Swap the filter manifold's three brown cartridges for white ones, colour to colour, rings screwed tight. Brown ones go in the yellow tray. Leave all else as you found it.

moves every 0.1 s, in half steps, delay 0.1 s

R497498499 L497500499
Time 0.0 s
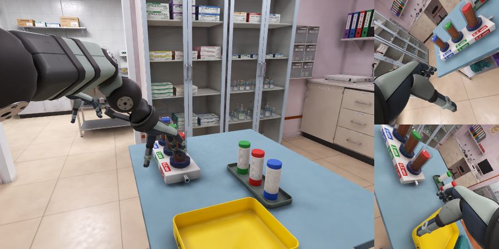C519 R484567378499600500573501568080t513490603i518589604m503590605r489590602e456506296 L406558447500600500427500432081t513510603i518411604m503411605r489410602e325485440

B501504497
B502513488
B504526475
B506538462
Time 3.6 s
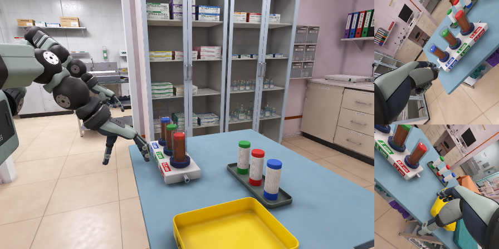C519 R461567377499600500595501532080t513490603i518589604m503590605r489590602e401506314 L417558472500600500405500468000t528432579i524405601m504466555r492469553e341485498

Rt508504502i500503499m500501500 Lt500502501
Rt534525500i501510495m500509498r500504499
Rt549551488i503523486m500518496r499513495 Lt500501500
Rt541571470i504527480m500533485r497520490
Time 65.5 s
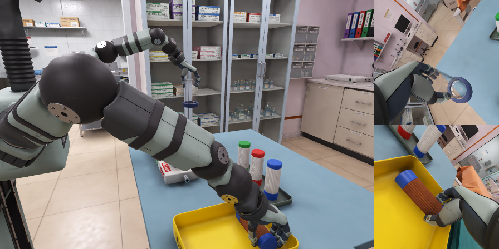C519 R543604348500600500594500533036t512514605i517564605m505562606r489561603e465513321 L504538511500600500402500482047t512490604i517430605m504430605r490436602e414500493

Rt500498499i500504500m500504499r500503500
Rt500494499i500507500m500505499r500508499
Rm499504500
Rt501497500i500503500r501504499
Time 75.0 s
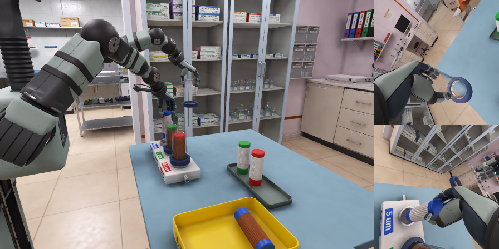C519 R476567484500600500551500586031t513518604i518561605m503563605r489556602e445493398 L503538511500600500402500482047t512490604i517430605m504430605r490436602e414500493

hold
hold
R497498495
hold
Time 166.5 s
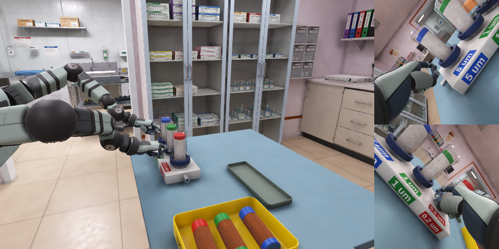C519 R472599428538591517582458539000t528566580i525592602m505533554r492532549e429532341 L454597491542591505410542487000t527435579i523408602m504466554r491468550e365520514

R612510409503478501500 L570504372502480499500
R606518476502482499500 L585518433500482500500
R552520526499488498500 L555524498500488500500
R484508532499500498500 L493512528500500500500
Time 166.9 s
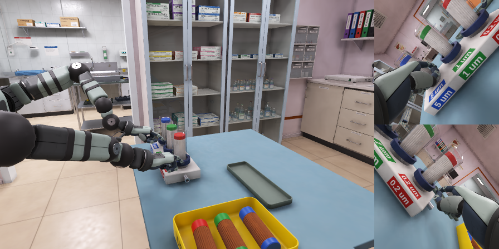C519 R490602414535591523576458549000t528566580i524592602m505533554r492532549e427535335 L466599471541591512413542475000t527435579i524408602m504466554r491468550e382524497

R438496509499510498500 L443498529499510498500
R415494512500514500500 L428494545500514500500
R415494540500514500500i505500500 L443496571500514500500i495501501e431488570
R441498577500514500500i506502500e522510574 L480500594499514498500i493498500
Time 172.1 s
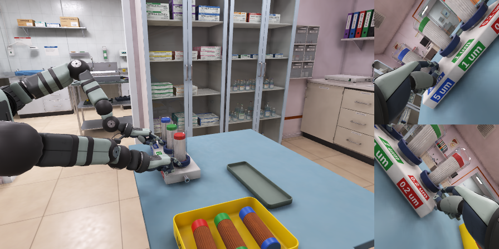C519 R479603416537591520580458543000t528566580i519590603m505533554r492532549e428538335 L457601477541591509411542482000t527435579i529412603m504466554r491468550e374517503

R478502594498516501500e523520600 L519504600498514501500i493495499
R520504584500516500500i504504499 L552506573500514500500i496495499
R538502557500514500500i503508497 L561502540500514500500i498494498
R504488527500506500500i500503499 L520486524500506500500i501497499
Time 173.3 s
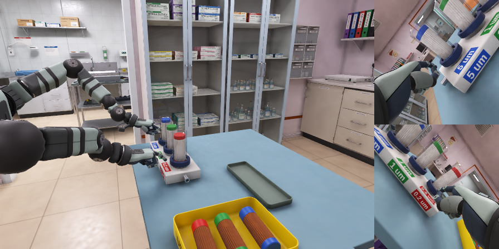C519 R470600419538591519581458542000t528566580i524592602m505533554r492532549e427538333 L460599498542591504410542492000t527435579i524407602m504466554r491468550e367518511

hold
hold
hold
R499500498
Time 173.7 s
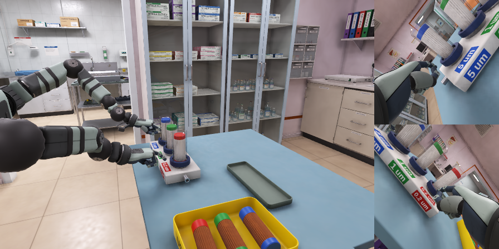C519 R470599419538591519581458542000t528566580i524592602m505533554r492532549e427538333 L460598498542591504410543492000t527435579i524407602m504466554r491468550e367518511

R499500498
hold
hold
R568504470501490502500 L464494438500490500500
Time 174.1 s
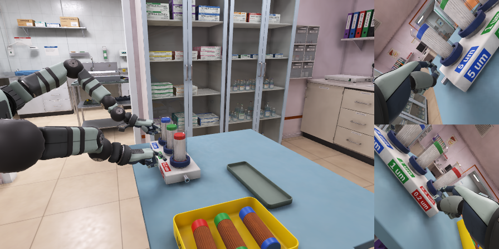C519 R470600419538591519581458542000t528566580i524593602m505533554r492532549e427538333 L460598498542591504410542492000t527435579i524407602m504466554r491468550e367518511

R627508451500482500500 L442490379500480500500
R615512472501482497500 L494492357503476501500
R558520515502488499500 L562502373502478499500
R495516522502498499500e509514518 L580516435500482500500
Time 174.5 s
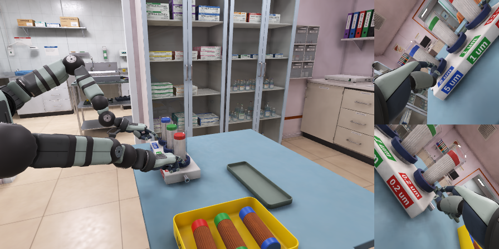C519 R490603415535591523576458550000t528566580i524592602m505533554r492532549e427539332 L459598473541591510412543478000t527435579i524407602m504466554r491468550e379516496

R448504507500510500500e498510492 L553520499500490500500
R418494514499516498500 L494510525499500498500
R413492541499514498500 L447500523499508498500e472490540
R438494574500514500500i505500500 L431496546500514500500e453480560
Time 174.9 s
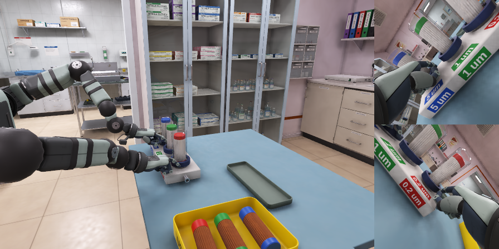C519 R478603417538591520580458542000t528566580i519589603m505533554r492532549e427540333 L462601473541591511412542477000t527435579i526407601m504466554r491468550e381518495

R476500593500514500500i507503499 L445500575500516500500i497501501e441482568
R517504587498514501500 L481504595498514501500i497500501
R540502565498514501500i504512497 L522508598498514501500
R514492535i502509498 L554510572499514503500i497496499
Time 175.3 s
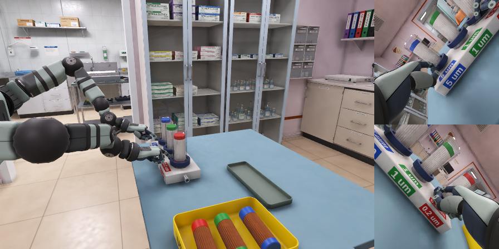C519 R477603435540590516584457534000t528566580i526590603m505533554r492532549e432543353 L456599490543590505411544487000t527435579i524414604m504466554r491468550e370516507

R477484502501498502500i501506498 L562508537502514504500i497495499
R463480431500486500500i498500500e486482416 L518490520501506502500i499497499
R478484371500480500500i497498500e470482348 L468472511500496500500i499497499
R539492373502478499500 L429472454500486500500i501499499
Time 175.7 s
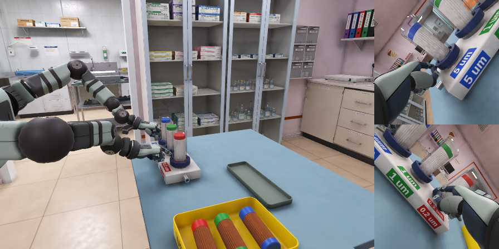C519 R474601423538591518582458540000t528566580i526595601m505533554r492532549e429540338 L461599496542591503410542491000t527435579i522407602m504466554r491468550e369517509

R603502414502478499500 L429486392500480500500i502500500
R604514477499482498500 L497502368503478501500i502501500
R559522523500488500500 L569510383503480501500
R492518526500500500500 L584516438500482500500
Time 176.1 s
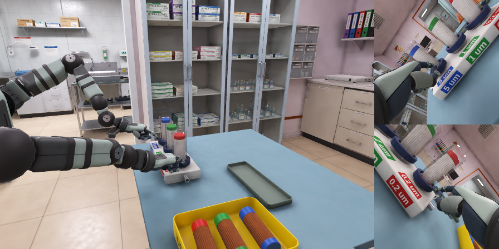C519 R490603415535591523576458550000t528566580i524593602m505533554r492532549e427541332 L460598473541591510412542479000t527435579i524408602m504466554r491468550e380514494

R440504504500510500500e498508490 L551518496499488498500
R411492518500514500500 L493508519499500498500e500516513
R412492548500516500500i502499501 L450500520500508500500
R441496577499514498500i505500500 L437498541500512500500
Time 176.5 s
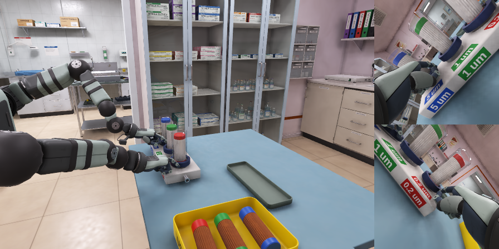C519 R477604418537591520581458541000t528566580i518588603m505533554r492532549e428541333 L462600473541591511412542477000t527435579i526407602m504466554r491468550e382517493

R473498584500512500500i507503499 L446502563500514500500
R480492543498506501500i505509497 L471504578500512500500i497500500
R475482490498498501500i505511497 L493504574500510500500i494498499
R500484436500490500500i501505499e480488421 L487496533499502503500i494495499
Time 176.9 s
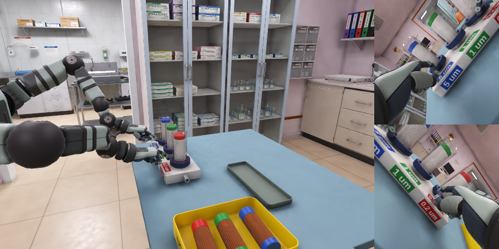C519 R471602427538591518582458539000t528566580i525592602m505533554r492532549e430541342 L454600486543590507411543486000t527435579i526412603m504466554r491468550e372514504

R540488408500486500500i499500500e464492395 L481488478499494503500
R577494419500484500500e471500425 L520484420501486502500i500498500
R593500454502484499500 L569490390502482499500
R580514500502486499500 L581506428500482500500
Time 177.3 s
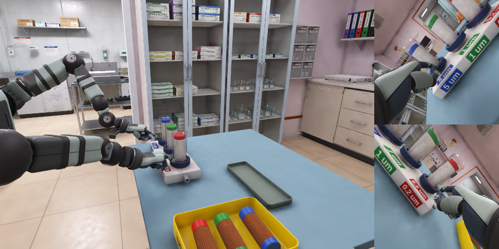C519 R484601412536591522577458547000t528566580i525592602m505533554r492532549e425541327 L459598473541590510412543479000t527435579i523407602m504466554r491468550e379514494

R549520534500490500500 L559520494500488500500i501501500
R498514532500498500500 L506514526500498500500
R458500509499506498500 L455502526500506500500
R433494499499512498500 L432496534500512500500i498501500
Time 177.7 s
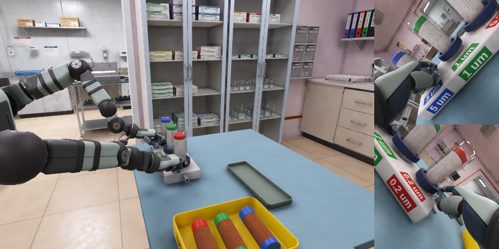C519 R488604416535591522577458549000t528566580i522593602m505533554r492532549e427542331 L463601473540591510412542477000t527435579i528406601m504466554r491468550e382516491

R426494511500512500500 L435496555500514500500i497503501e450482563
R435496540500512500500e515506531 L460498579499512498500
R450498562500512500500e519512553 L487500584499508498500i494500501
R472502571500510500500 L486496549i493497500
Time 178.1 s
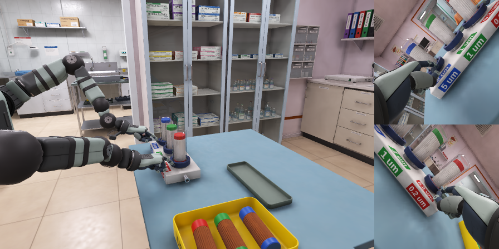C519 R475603421538590519581457540000t528566580i521587604m505533554r492532549e428543335 L454600484542590506411543487000t527435579i530415603m504466554r491468550e373513503

R493502565498510501500i504505499 L479488499500494500500i492494499
R489492528500504500500i505511497 L514486431501486502500i496496499
R472480482500498500500i503512496 L568490390501480502500i500498499
R475478448500494500500i501505498 L581502415500482500500
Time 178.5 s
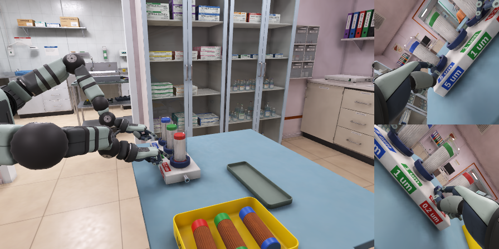C519 R471602428538591518582458539000t528566580i526593602m505533554r492532549e430543342 L458598476541591510412542479000t527435579i522410603m504466554r491468550e379513494

R494484436500494500500i499500500 L562516477500486500500
R500492458500494500500i498498501 L518516518500496500500i501500500
R498494487 L475506521499504498500i501500500
L450498521499508498500
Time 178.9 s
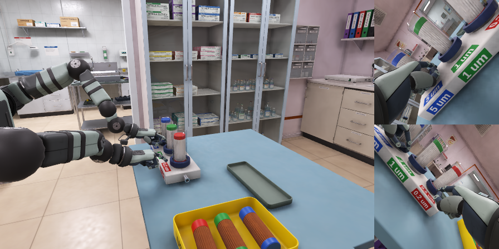C519 R471600418537591520580458542000t528566580i525593602m505533554r492532549e427540332 L464601473541591511413542476000t527435579i527406601m504466554r491468550e383517490

R496498502 L444496531500510500500
L453498545500510500500i495502501
L465500561500508500500
L483500568500506500500i492500500e466500545
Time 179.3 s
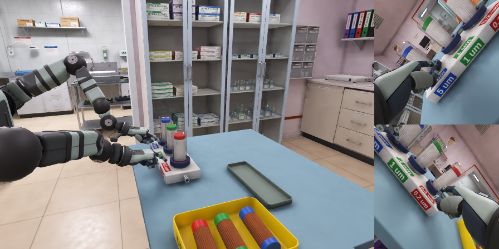C519 R471600418538591520580458542000t528566580i524593602m505533554r492532549e427540332 L455601479541591507411542484000t527435579i530411603m504466554r491468550e376512498

L499500567500506500500i491497500
L491492533499502498500i493494499
L471482490500496500500
L468482475500494500500i501496498
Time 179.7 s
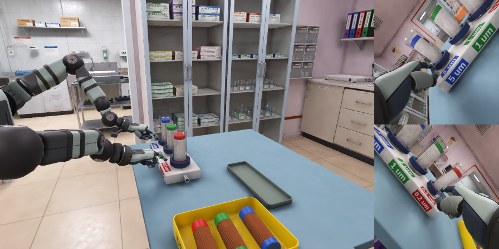C519 R471600419537591519581458542000t528566580i524593602m505533554r492532549e427540332 L452600486542591507411542485000t527435579i521409603m504466554r491468550e371511503

L483488484i503498499
hold
Li502500500
hold
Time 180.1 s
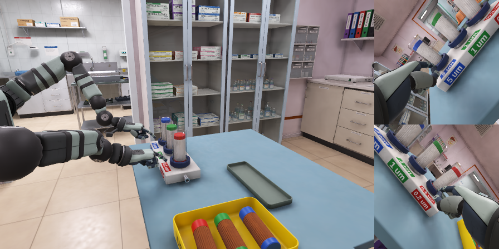C519 R471600419537591519580458542000t528566580i524593602m505533554r492532549e427540332 L450598484542591507411542484000t527435579i524407602m504466554r491468550e371510502

hold
hold
hold
R499470470499504503500 L490498456500498500500
R499440441496506506500 L485500412500494500500
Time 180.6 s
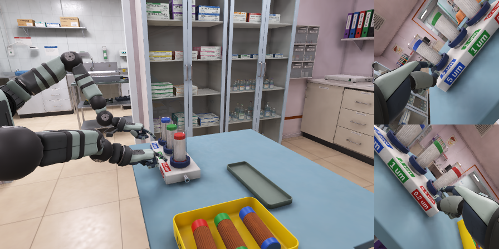C519 R471598417537591519581459541000t528566580i524593602m505533554r492532549e426539330 L450599481542591507411542483000t527435579i524408602m504466554r491468550e372510500

R499424423497508508500e470466446 L479500386500490500500
R500426420496510511500 L480498383500488500500
R501426422494510512500 L485498385502488499500
R499424428494510512500 L495498392502486499500
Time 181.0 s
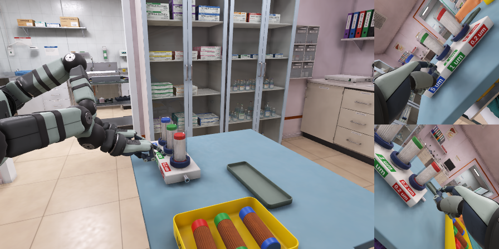C519 R471583400532594514586465537000t528566580i524593602m505533554r492532549e419531319 L446599457541591510412542477000t527435579i524408602m504466554r491468550e385513482

R499426428494510512500 L518498403500486500500
R498428430494510512500 L545498421500486500500
R498438444 L574500456502486499500
R498454459497504504500 L594500488502490499500
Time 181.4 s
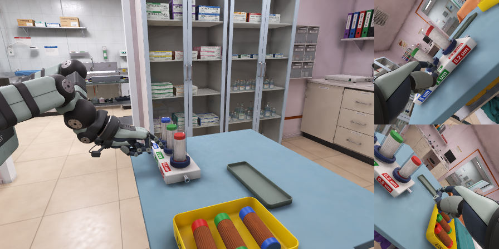C519 R471568385525596510591473532000t528566580i524593602m505533554r492532549e412526311 L455599440539591515415542468000t527435579i524408602m504466554r491468550e392519462

R499474479 L589498511500492500500
L569498518499496498500
R496498502498500501500 L535498514
L510496506
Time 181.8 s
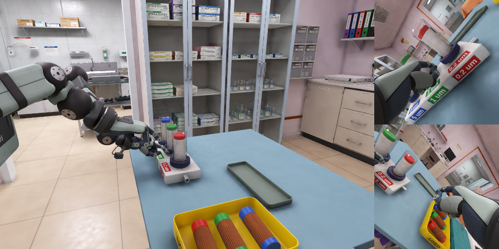C519 R471565382524597509591474531000t528566580i524593602m505533554r492532549e410525310 L470599442539591516416542465000t527435579i524408602m504466554r491468550e393523460

hold
hold
hold
hold
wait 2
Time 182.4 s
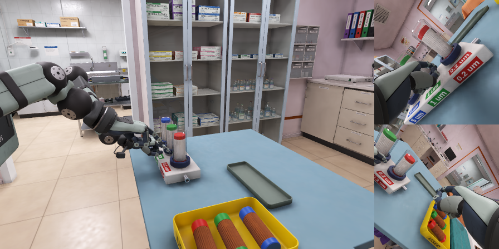C519 R471565382524597508591474531000t528566580i524593602m505533554r492532549e410525310 L470599442539591516416542465000t527435579i524408602m504466554r491468550e393523460

R497498504 L495498504500498500500
hold
L496500502500500500500
R496498502
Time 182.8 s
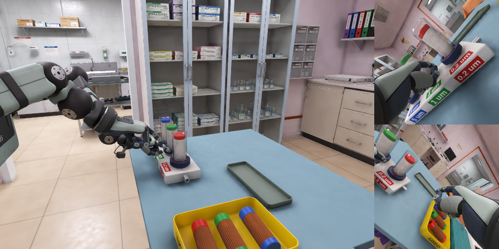C519 R471565382524597508591474531000t528566580i524593602m505533554r492532549e411525310 L470599442539591516417542464000t527435579i524408602m504466554r491468550e393523460

hold
L502500504
L523506520500498500500
L537510536500496500500
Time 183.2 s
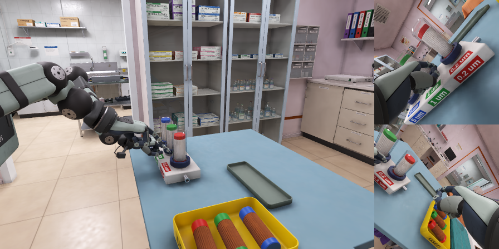C519 R471565382524597508591474531000t528566580i524593602m505533554r492532549e411525310 L472600444539591517417542464000t527435579i524408602m504466554r491468550e393524461

L502508528500500500500
L456502519500504500500
L432498534500504500500
L437496559500504500500i497502501
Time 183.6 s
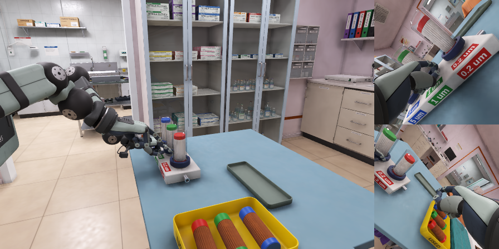C519 R471565382524597509591474531000t528566580i524593602m505533554r492532549e411524310 L467601448539591516416542467000t527435579i530408601m504466554r491468550e392522466

L467498584500502500500i494500501
L504504593498502501500i493497500
L538506575498502501500i495495499
L547500548498504501500i497493498
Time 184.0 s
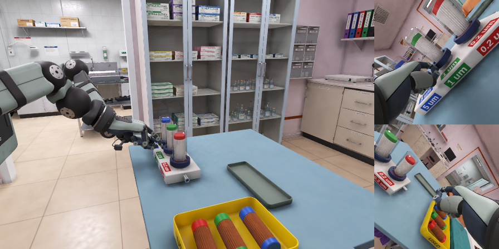C519 R470565383524597508591474532000t528566580i524593602m505533554r492532549e411524311 L466601465540590514415543469000t527435579i522413604m504466554r491468550e388518478

L510488526500502500500i498495498
L465474510500498500500i499495498
L440478453500494500500i502497499
L451486397500492500500i503499500
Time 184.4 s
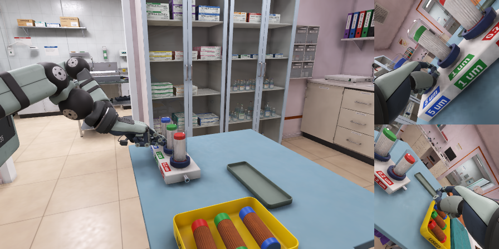C519 R471565383524597508591474531000t528566580i524593602m505533554r492532549e411525310 L463598464540591514415542468000t527435579i521407602m504466554r491468550e387515479

L514500376500492500500
L576508395502492499500i502501500
R501500502 L582516454500492500500
L551518509500496500500
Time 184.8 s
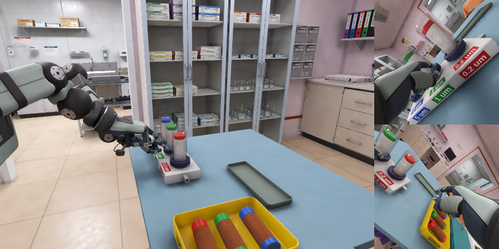C519 R471566382524597509591474531000t528566580i524593602m505533554r492532549e411525310 L473599444538591517417542464000t527435579i524408602m504466554r491468550e393524460

L496510529
L450502521499504498500e494486534
L432498534500506500500
L438498560500504500500i495501501
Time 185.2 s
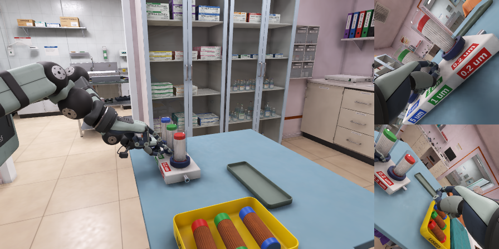C519 R471565382524597508591474531000t528566580i524593602m505533554r492532549e411524310 L467601448539591516416542466000t527435579i530408602m504466554r491468550e392522466

L469500583500504500500i492500501
L503504594i492497500
L537504578498502501500i495495499
L547500548499504503500i498493498
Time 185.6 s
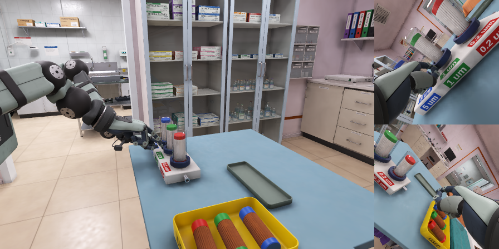C519 R471565383524597508591474532000t528566580i524593602m505533554r492532549e411524311 L466601464540590514415543469000t527435579i521412604m504466554r491468550e389518478

L511488528i499496498
L463476511500498500500i501498499
L440478453499494498500i503498499
L451486397499492498500
